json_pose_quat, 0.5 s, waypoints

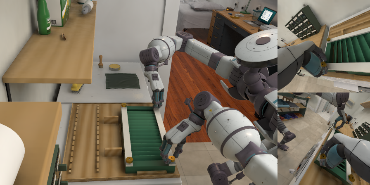R 573 -169 80, -1 4 -100, -9 99 4, 22, tips 21 38 153, 34 80 155, 9 79 155. L 581 241 81, 3 3 -100, -89 -46 -4, 25, tips 22 -36 153, 34 -80 154, 9 -84 154. Base. Camera 873 1059 825, -14 -87 -48, -99 12 7
{"right": {"position": [0.573, -0.169, 0.080], "rotation": [0.003, 0.047, -0.999, -0.020], "gripper": 0.022, "thumb": [0.021, 0.038, 0.153], "index": [0.034, 0.080, 0.155], "middle": [0.009, 0.079, 0.155]}, "left": {"position": [0.581, 0.241, 0.081], "rotation": [0.020, -0.855, 0.518, -0.008], "gripper": 0.025, "thumb": [0.022, -0.036, 0.153], "index": [0.034, -0.080, 0.154], "middle": [0.009, -0.084, 0.154]}, "base": [0.000, 0.000, 0.000]}

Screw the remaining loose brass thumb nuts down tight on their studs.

{"right": {"position": [0.572, -0.167, 0.082], "rotation": [-0.005, -0.290, -0.957, -0.017], "gripper": 0.005, "thumb": [0.022, 0.047, 0.151], "index": [0.033, 0.075, 0.153], "middle": [0.008, 0.075, 0.153]}, "left": {"position": [0.580, 0.244, 0.082], "rotation": [0.016, -0.661, 0.750, -0.011], "gripper": 0.001, "thumb": [0.023, -0.059, 0.146], "index": [0.032, -0.069, 0.151], "middle": [0.008, -0.072, 0.150]}}
